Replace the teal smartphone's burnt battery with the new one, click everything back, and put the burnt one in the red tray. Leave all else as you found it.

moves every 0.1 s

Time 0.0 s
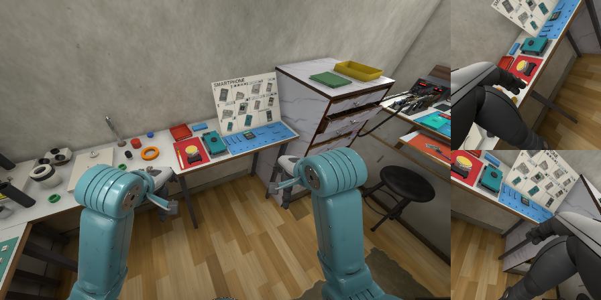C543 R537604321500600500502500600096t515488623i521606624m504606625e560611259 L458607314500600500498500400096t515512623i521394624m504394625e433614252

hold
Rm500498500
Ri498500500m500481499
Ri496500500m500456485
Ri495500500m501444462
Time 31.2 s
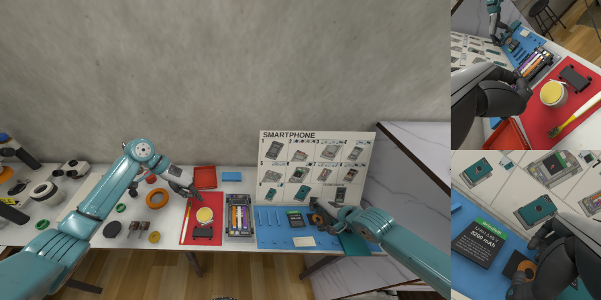C543 R578658323484599500500500600023t516520606i517574607m506544574e616589235 L462635333500600500400500508000t533422595i528394624m505460564e411599274

R450493510t500500499i500498499m500500501
R442495512500501500500t501506499i501493498m500500499
R439496513t500497501i499503502m500500501
R439496512m500500501
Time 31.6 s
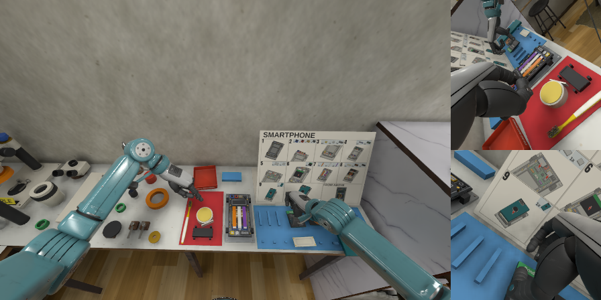C543 R553656328484599500501500600018t517524606i517569607m506543573e603601241 L462635333500600500400500508000t533422595i528394624m505460564e412599274

R439496512
R439496512i500502500e456518523
R439496512500501500500e455514524
R441497512
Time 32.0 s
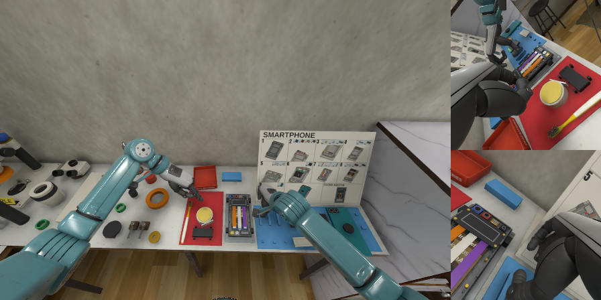C543 R527654333484599500502500600022t517521606i517573608m506543574e583609251 L462635333500600500400500508000t533422595i528394624m505460564e412599274

R447500510
R457503508
R473508505
R487511503
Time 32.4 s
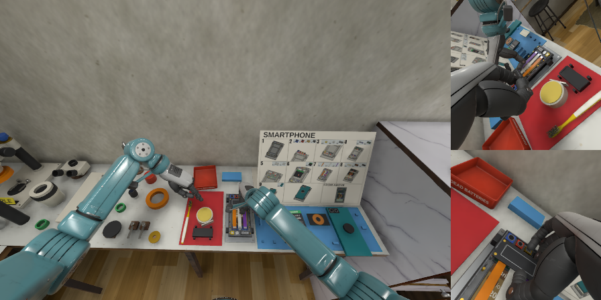C543 R511656336485599500502501600022t517521606i517573608m506543574e568611257 L462635333500600500400500508000t533422595i528394624m505460564e412599274

R496509501
R499503500t500503500i500497500
Rt501505500i501495500
hold
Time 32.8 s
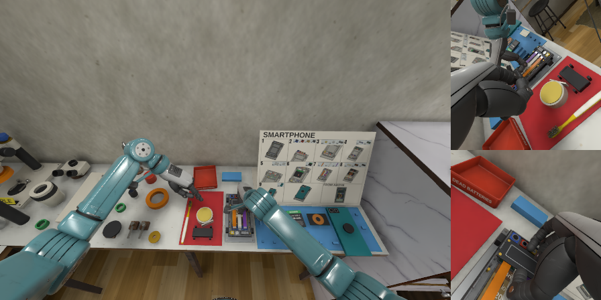C543 R511657336484599500502500600018t517524606i517569608m506543574e567611257 L462635333500600500400500508000t533422595i528394624m505460564e412599274

Ri501495500
Rt500502499i500497499
Rt501511496i502488495m500500497
Rt501519492i503481490
Rt502522491i504479488m500500497
Rt502523490i504477488m500500497
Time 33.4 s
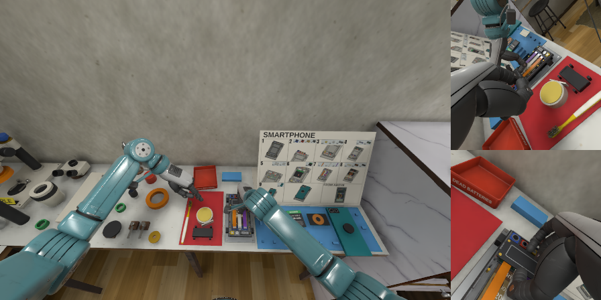C543 R511657336484599500502500600017t517524606i517568608m506543572e567612257 L462635333500600500400500508000t533422595i528394624m505460564e412599274

Rt503524489i505477487m500500497
Rm500500497
Rm500500497
hold
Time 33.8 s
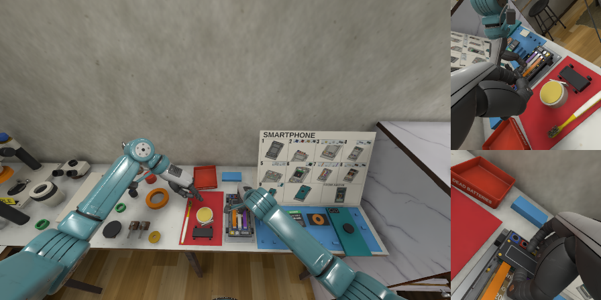C543 R511657337484599500502500600017t517524607i517568608m506544568e567611257 L462635333500600500400500508000t533422595i528394624m505460564e412599274

Rm500500497
R501499499
R501497499m500500497
R501496500
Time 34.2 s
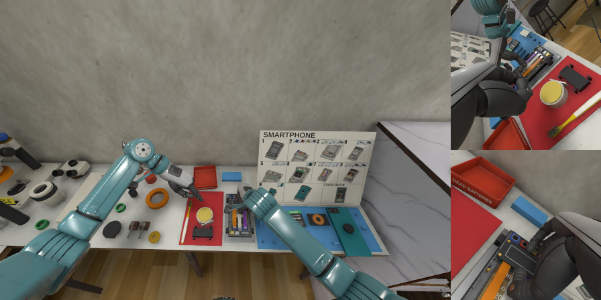C543 R511657336484599500501501600017t517524607i517568608m506544565e567611257 L462635333500600500400500508000t533422595i528394624m505460564e412599274

R501494500
R500493500m500501499
R500492500
R501491500
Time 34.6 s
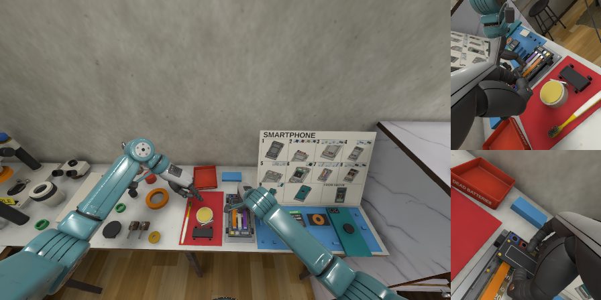C543 R510655336484599500502500600017t517524608i517568609m506544563e567611257 L462635333500600500400500508000t533422595i528394624m505460564e411599274

R501495500
hold
hold
hold
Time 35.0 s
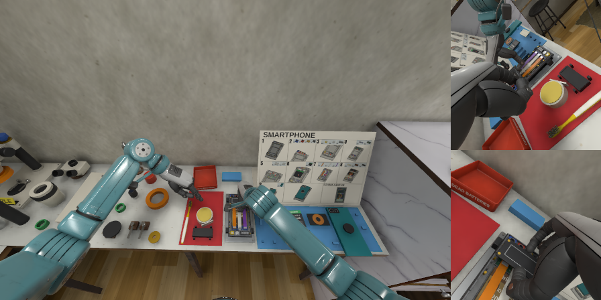C543 R511654336484599500502500600017t518524608i517568608m506544563e567611257 L462635333500600500400500508000t533422595i528394624m505460564e412599274

R507498496t500522489i504478488
R517497492t500518491i504482490m500501499
R530499486t499514493i501485492
R541501481500499500500t500512495i497488494e540497479
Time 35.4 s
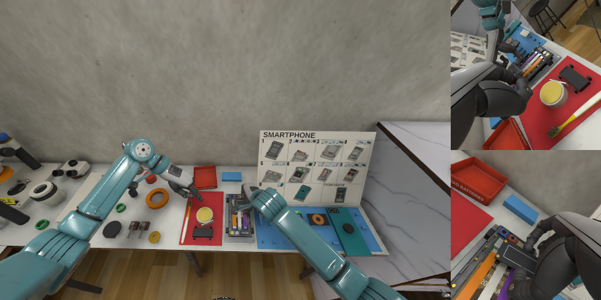C543 R518653333484599500502500600017t517524607i520568609m506545562e573612253 L462635333500600500400500508000t533422595i528394624m505460564e412599274

R550503476t500510496i499489495e549492473
R556504473500499500500t501509496i502490496
R559504472i502491496
R559503472500499500500t500508496i501492496
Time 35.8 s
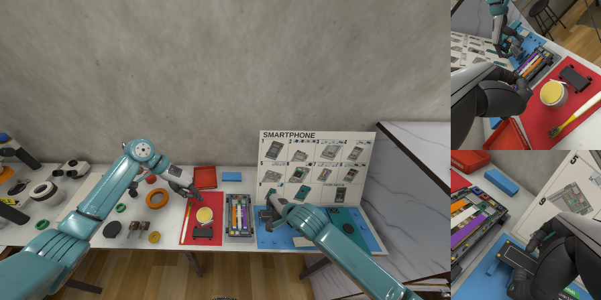C543 R541655322484599500500500600018t517524607i517568609m506545562e595607240 L462635333500600500400500508000t533422595i528394624m505460564e412599274

R559503473500498500500
R558504472t500507497
R558504472499499500500
R557504473499499500500t500506497i502492497
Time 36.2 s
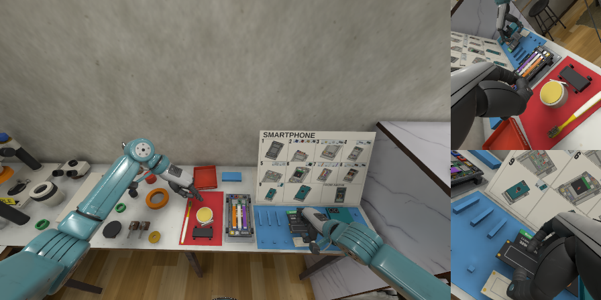C543 R566656310484599500498500600018t517524607i517568608m506545562e614591227 L462635333500600500400500508000t533422595i528394624m505460564e411599274

R552506476500499500500
R543509480500499500500i501493497
R527513488
R513514494t500504498i501494497
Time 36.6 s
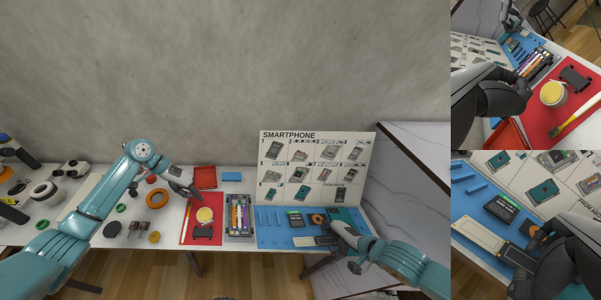C543 R584660302484599500497500600018t517524607i517568608m506545562e623578222 L462635333500600500400500508000t533422595i528394624m505460564e411599274

R504510498t500501499i501498499
Rt500499500i501500500
Rt500498500i500501501
Ri500503500
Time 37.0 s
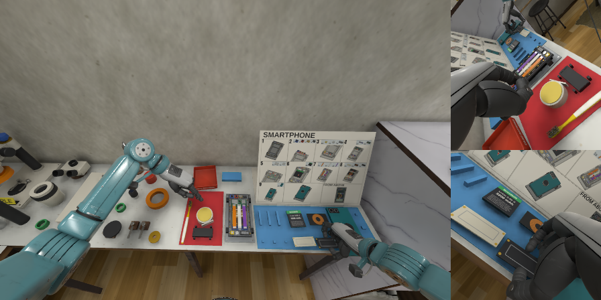C543 R585662302484599500497500600019t517523607i518569608m506545562e623579221 L462635333500600500400500508000t533422595i528394624m505460564e412599274

Rt499497500
hold
Rt499500500i499502500m500499505
Rt500501500i499501500m500499506
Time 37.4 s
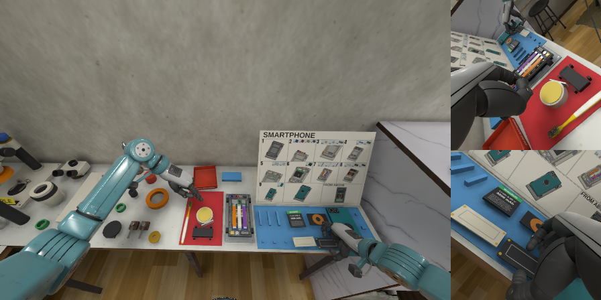C543 R585662301484599500497500600023t516521607i518572608m506545563e623579221 L462635333500600500400500508000t533422595i528394624m505460564e412599274

Rm500498508
Rm500499507
Rm500500505
Rm500500503
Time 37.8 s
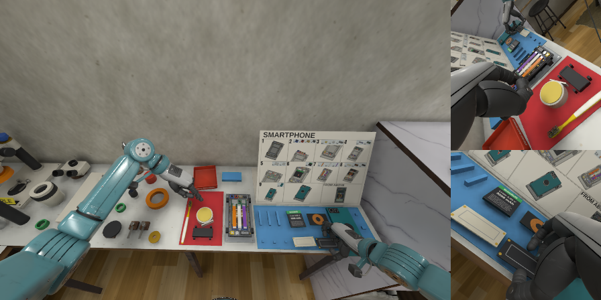C543 R585662301484599500497500600021t517522607i517572608m506543572e623579221 L462635333500600500400500508000t533422595i528394624m505460564e412599274

R500498500m500500502
R499491500500498500500
R497483501499495500500t500503500i500497500
R485477505498488499500t500502499i500498499
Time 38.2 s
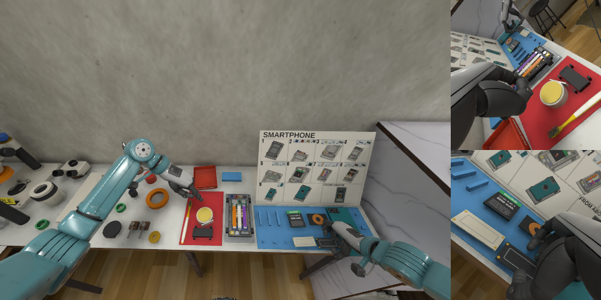C543 R585658302484599499493500600020t517522607i517572608m506543574e625575223 L462635333500600500400500508000t533422595i528394624m505460564e412599274

R472476508497481499500t501505498i501495498m500500498
R461483511497477499500t500499500i500499500m500500501
R454493513497475499500t500503499i500496499m500500499 L501501500
R449499514496474499500t500499501i500501501m500500501 L507503502
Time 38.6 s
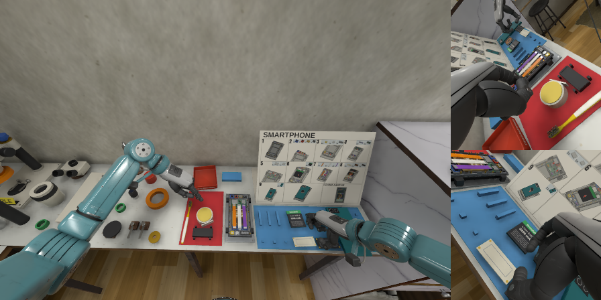C543 R569652306488599490463505593016t517525606i517568607m506543574e625575235 L462635333500600500400500508000t533422595i528394624m505460564e412599274

R449500515496474499500t500502500i500497500 L515506505
R450499515497474499500t500499501i500502501 L527510508
R450499514497474499500i500501500 L536513511
R450500513497474499500 L541515513
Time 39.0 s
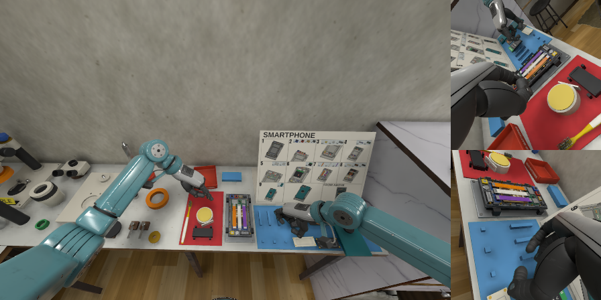C543 R548652311496598481431511571016t517525606i517568608m506543574e614587251 L472639336500600500400500508000t533422595i528394624m505460564e419599278

R451500513497475499500 L543517513
R452500513497475499500 L540520512
R452500512497475499500 L534522510
R451500512497475499500 L521521507
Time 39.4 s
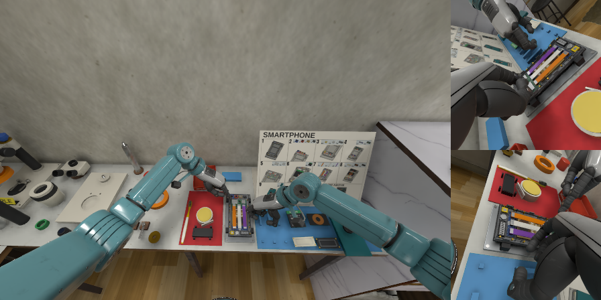C543 R527652316505597476409515540016t517525606i517569607m506543574e597593269 L489648341500600500400500508000t533422595i528394624m505460564e433597284

R452501512497475499500 L509517503
R454503511497476499500 L502510501
R458505510497478499500
R471509507498485499500
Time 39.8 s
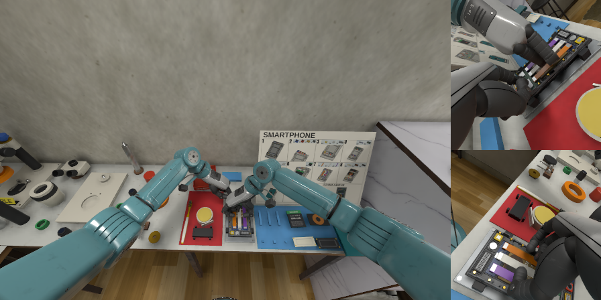C543 R508653321516596475402517504016t517525606i517569607m506543574e573592284 L492652342500600500400500508000t533422595i528394624m505460564e437597284

R486513504500493500500 Li500496497
R496510502
R500504500500500500500
Li501496497
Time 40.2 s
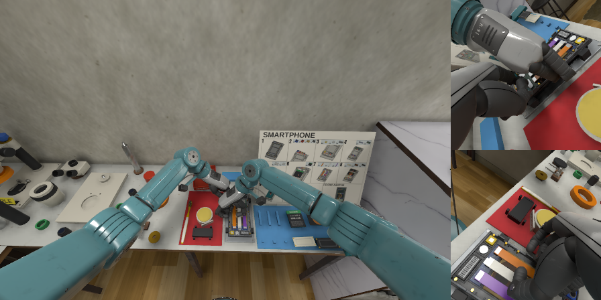C543 R504656322517595476402517498016t517525606i517569607m506543574e566592286 L491652342500600500400500508000t533422595i528394624m505460564e437597284

R500500500
L500501500
L500506500
L501511499
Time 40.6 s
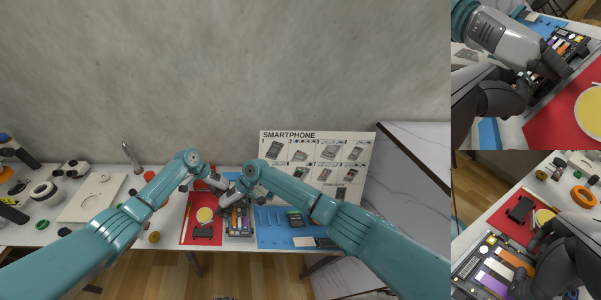C543 R504656322517595476402518498016t517525606i517569607m506543574e566592286 L491654342500600500400500508000t533422595i528394624m505460564e437597284

L501514499
L500515499i500496497
L499512499i500496497
L500508498i499497496
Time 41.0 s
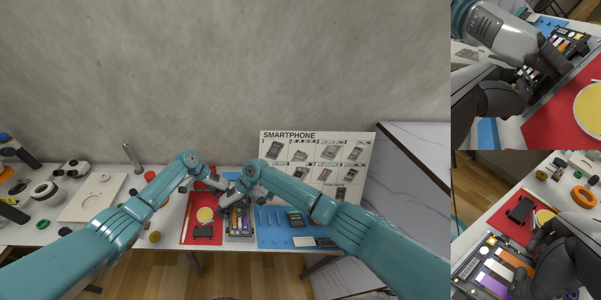C543 R504656322517595476402518498016t517525606i517569607m506543574e566592286 L492655343504600500400504508000t533422595i529392623m505460564e438597285

Li499497496
hold
L501507499500499504500i499499497
L501506499
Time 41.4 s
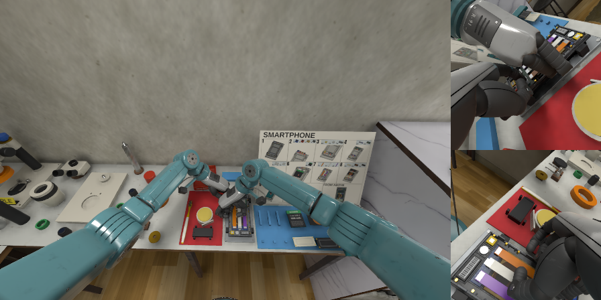C543 R504656322517595476402518498016t517525606i517569607m506543574e566592286 L492655342503600499400503507000t533422595i529389618m505460564e438597285

Li499499499
Li499500501
R500502501
R500504501 Li499500502
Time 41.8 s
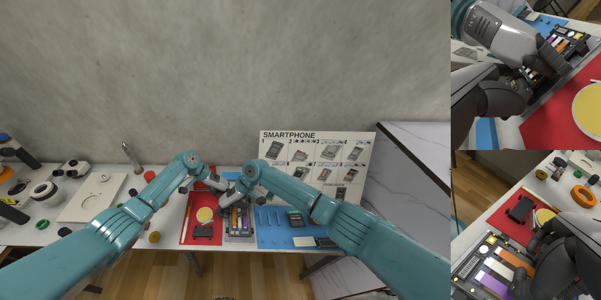C543 R504657322517595476402518498016t517525606i517569607m506543574e566592286 L492655342503600499400503507000t533422595i529389619m505460564e438597285

R500505501 L501506499
R501505501t500503500i500498500 Li499501502
Rt500501500i500499500
R500503500t500505499i500496499m500500498 Li498502502
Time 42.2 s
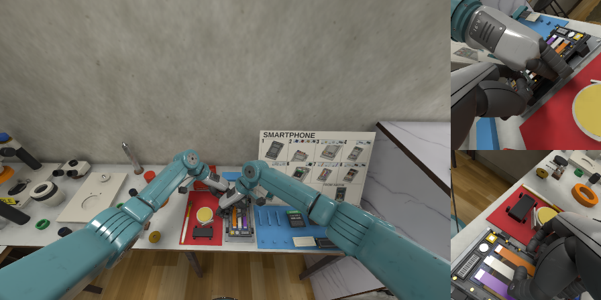C543 R504658322517595476402518498015t517526606i517567607m506543574e565592286 L492655342503600499400503507000t533422595i529390620m505460564e438597285

R500503500t501509497i501493497m500500497
Rt501511496i502490496m500500497
Rt501510497m500500497
Rm500500497 Li498501501
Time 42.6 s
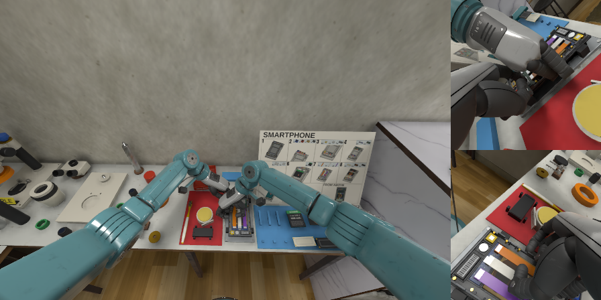C543 R504658322518595476402518498011t518528606i518566607m506543570e565592286 L492655342503600499400503507000t533422595i529390621m505460564e438597285

Ri501491497m500500497
Rt500511496i501490496m500500497 Li498500501
R500500500t501511496m500500497
R501499500m500500497
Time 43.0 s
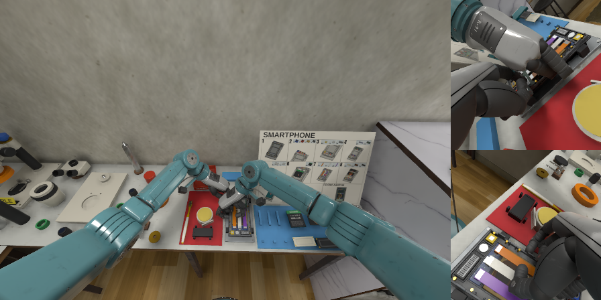C543 R504658322518595476402518498011t517528606i517565607m506543566e565592286 L492655342503600499400503507000t533422595i529390622m505460564e438597285

R500498500m500500497
R500496500
R502496501t500495502i500501501m500500509 Li499501500
R504497501501500500500t499492504 L501506499
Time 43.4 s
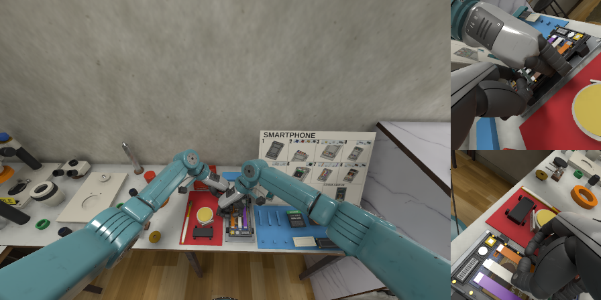C543 R504657322518595476402518498002t518535604i518561606m506543569e566592286 L492655342503600499400503507000t533422595i529389621m505460564e438597285

R503496501503500502500
R501495500505500503500t500499501i500498501 L500507499
R500495498509501505500t500499500i500499500
R500497496512501507500t500504498i500495498m500500499 L501507499
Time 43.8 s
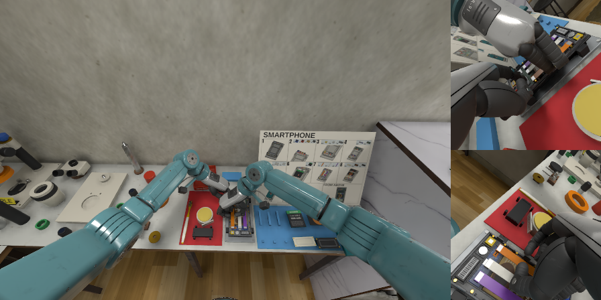C543 R504655322512598486401512500007t518531606i518562608m506543574e571593284 L492655342503600499400503507000t533422595i529389621m505460564e438597285

R501500495513501508500t500501500i500499500m500500501
R501501496512501507500t501504499i501496499m500500499 Li499502501
R500501498508500504500t500500501i500500501m500500501
Rt500501500i500498500
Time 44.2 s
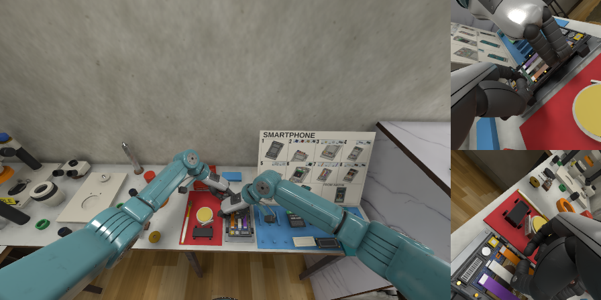C543 R504655321504600501400504502003t518534606i518560607m506543574e579597278 L492655342503600499400503507000t533422595i529389621m505460564e438597285

Rt500505498i501495498m500500498
Rt500500501i500501500m500500501 Li498502501
R501501501500500501500m500500501
R502502501502500502500 Li498503501
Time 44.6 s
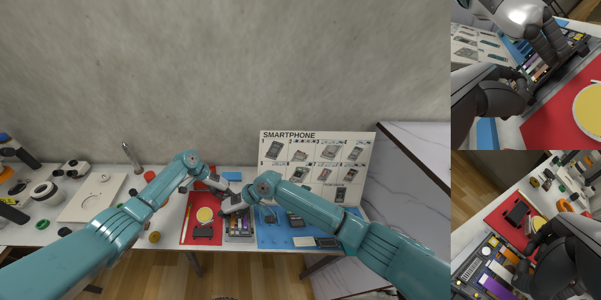C543 R504655321503600501400503502002t518534606i519560607m506543574e580597277 L492655342503600499400503507000t533422595i529389621m505460564e438597285

R503504500504500502500
R502506500505500503500
R501506500505500503500
R501506500503500502500
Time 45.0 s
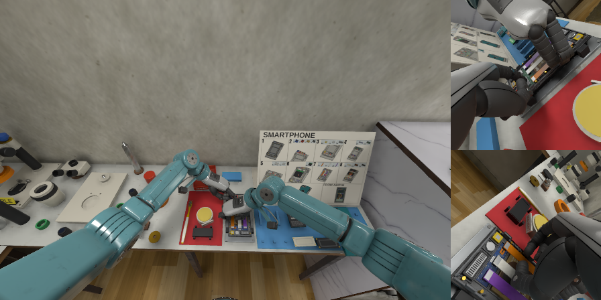C543 R504657321499600508400499502004t518534607i518561607m506543574e582598274 L492655342503600499400503507000t533422595i529390621m505460564e438597285

R500506501
Ri500500501
R501504500500500500500
hold
Li499503501
R501503500t499500501
R501501501i499499500
R501500501
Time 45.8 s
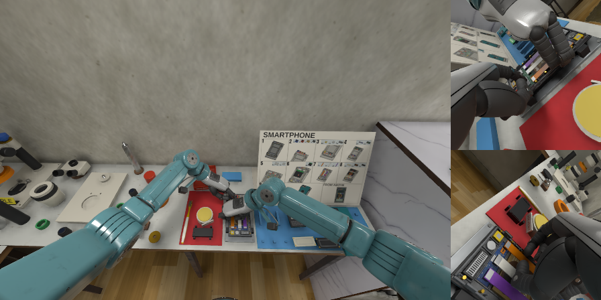C543 R504657321499600509400499502003t517534606i518560608m506543574e582598274 L492655342503600499400503507000t533422595i529390621m505460564e438597285

R501502501
R501503501t500499500
R501504501
hold
Li499504502
Rt500501501i500498500
Rt500504501i500495501
hold
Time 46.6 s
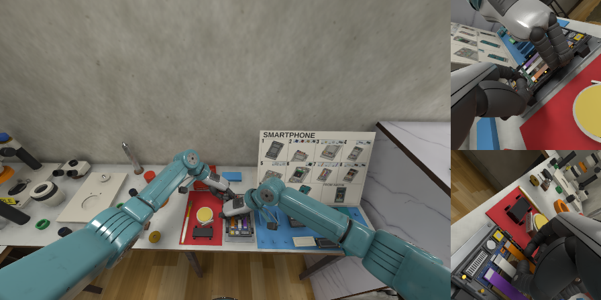C543 R504658322499600509400498502001t517535606i518559608m506543574e582599274 L492655342503600499400503507000t533422595i529390621m505460564e438597285

Rt500501500i500498500
R502504501t501501498i501498498m500500499
Rt501503497i501496497m500500497
Rt501505497i501495497 Li498504501
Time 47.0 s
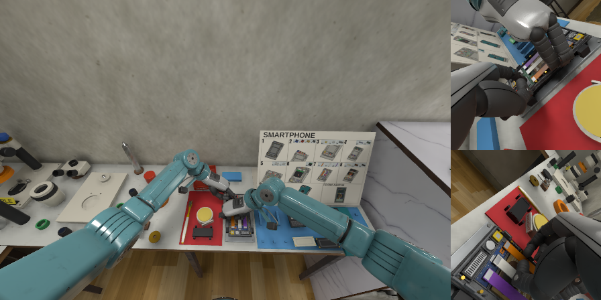C543 R504658322498600509400498502001t518535606i519558607m507543573e582599274 L492655342503600499400503507000t533422595i529390621m505460564e438597285

R502502500m500500497
R502500500m500500497
R502498500m500500497
R501496500m500500497
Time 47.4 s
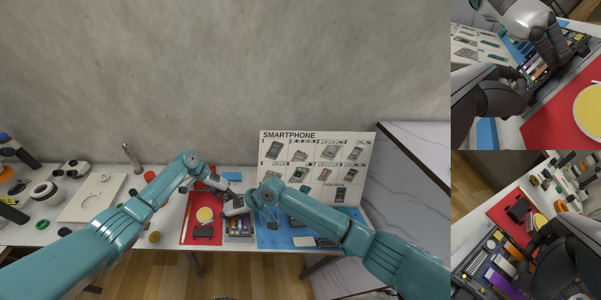C543 R504657321499600508400499502001t518535606i519558607m507543569e582598274 L492655342503600499400503507000t533422595i529390621m505460564e438597285

R500494501t500504499i500496499m500500497
R499494501m500500497
Rt500504498m500500497
Rm500500497
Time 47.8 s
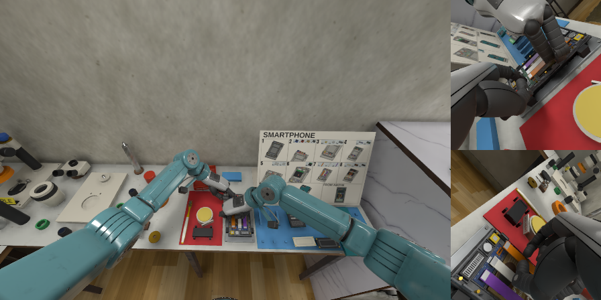C543 R504655321499600509400499502001t517535607i518558608m507543566e583598274 L492655342503600499400503507000t533422595i529390621m505460564e438597285

hold
hold
R505494498t501503498i501497498m500501500e509495501
R513488495e517493498
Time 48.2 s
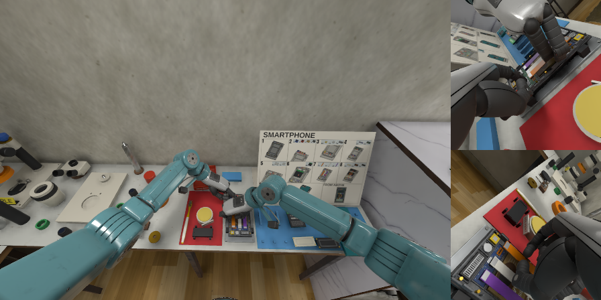C543 R505654321499600509400499502001t518535606i518558608m507544564e584597274 L492655342503600499400503507000t533422595i529390621m505460564e438597285

R528489488t500502499m500501501
R540495481i500498499m500500502 Li498504502
R547500477
R548504478
